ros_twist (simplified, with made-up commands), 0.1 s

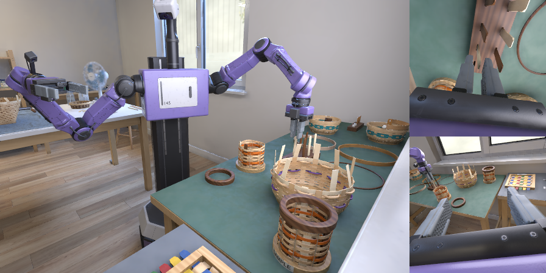R 414 -423 319, 67 73 -13, 74 -67 0, 94. L 545 382 118, 0 0 -100, 96 29 0, 18. Base. Camera 1213 -299 400, -88 36 -31, 38 93 0

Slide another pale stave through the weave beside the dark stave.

right_twist: {linear: {x: 0.000, y: 0.000, z: 0.000}, angular: {x: 0.00, y: 0.00, z: 0.00}}
right_gripper: {position: 0.094}
left_twist: {linear: {x: 0.000, y: 0.000, z: 0.000}, angular: {x: 0.00, y: 0.00, z: 0.00}}
left_gripper: {position: 0.018}
cmd_vel: {linear: {x: 0.000, y: 0.000}, angular: {z: 0.00}}
